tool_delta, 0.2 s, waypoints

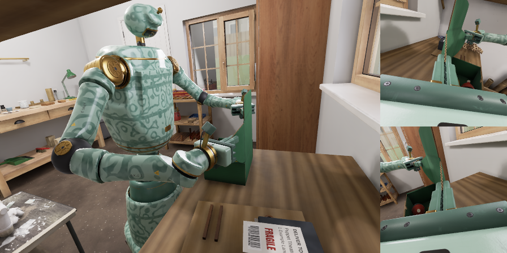R 111 230 545, 71 0 71, 71 -1 -71, 2. L 237 232 832, -4 0 -100, -100 0 4, 2. Base. Camera 427, -3 30 95, 99 11 0

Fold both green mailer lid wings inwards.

R499497507504500500540 L499504508495500498540 B500500500
